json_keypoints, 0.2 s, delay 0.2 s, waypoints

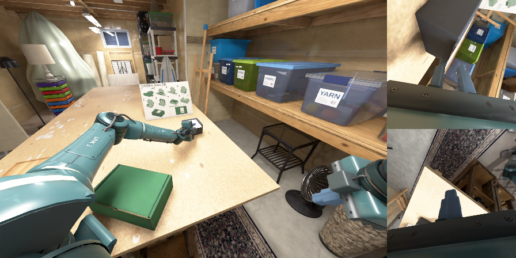R 418 -132 185, 28 23 -93, -94 -12 -32, 0. L 728 393 86, 97 10 -23, 20 24 95, 23. Base. Head 30 31. Camera 108 45 491, 75 43 -51, 50 -87 0
{"right": {"points": [384.2, -159.9, 297.0, 427.7, -130.6, 188.6, 408.9, -133.1, 182.3]}, "left": {"points": [612.1, 380.1, 112.8, 732.6, 397.8, 106.1, 724.0, 387.3, 64.9]}, "base": [0.0, 0.0, 0.000], "head": [0.519, 0.535]}

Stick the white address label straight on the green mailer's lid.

{"right": {"points": [384.4, -159.7, 296.9, 427.8, -130.4, 188.4, 409.0, -132.9, 182.1]}, "left": {"points": [609.3, 378.3, 116.0, 729.3, 395.6, 107.8, 722.0, 386.5, 71.2]}, "base": [-0.2, 0.1, 0.000], "head": [0.505, 0.540]}
